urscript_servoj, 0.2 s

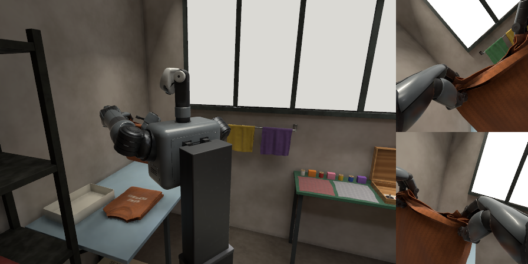R joints 41 10 -29 98 -33 -94 82, 673 -124 1328, 62 -6 -78, 52 -71 47, 5, tips 13 39 122, 25 59 124, 6 62 125, -13 55 122. L joints 105 21 -148 36 58 38 87, 823 -19 1332, 32 -35 -88, -52 71 -47, 5, tips 19 -42 122, 25 -64 124, 6 -63 124, -14 -59 121. Torso joints 869. Base. Camera -714 464 1680, 79 -56 -26, -58 -82 -1
servoj([0.7105, 0.1794, -0.5088, 1.7102, -0.5827, -1.6413, 1.4342]) # right
rq_move(241) # right
set_thumb([0.013, 0.039, 0.122]) # right
set_index([0.025, 0.059, 0.124]) # right
set_middle([0.006, 0.062, 0.125]) # right
set_ring([-0.013, 0.055, 0.122]) # right
servoj([1.8315, 0.3674, -2.5791, 0.6293, 1.0200, 0.6662, 1.5108]) # left
rq_move(241) # left
set_thumb([0.019, -0.042, 0.122]) # left
set_index([0.025, -0.064, 0.124]) # left
set_middle([0.006, -0.063, 0.124]) # left
set_ring([-0.014, -0.059, 0.121]) # left
set_torso([0.869])
set_base([0.000, 0.000, 0.0000])

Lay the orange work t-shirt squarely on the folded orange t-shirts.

servoj([0.7135, 0.1784, -0.5078, 1.7123, -0.5825, -1.6461, 1.4313]) # right
rq_move(254) # right
set_thumb([0.020, 0.059, 0.113]) # right
set_index([0.024, 0.045, 0.119]) # right
set_middle([0.006, 0.053, 0.122]) # right
set_ring([-0.013, 0.054, 0.121]) # right
servoj([1.8336, 0.3722, -2.5721, 0.6317, 1.0093, 0.6662, 1.5145]) # left
rq_move(255) # left
set_thumb([0.020, -0.060, 0.113]) # left
set_index([0.024, -0.051, 0.120]) # left
set_middle([0.006, -0.057, 0.122]) # left
set_torso([0.863])
set_base([0.000, 0.000, -0.0001])
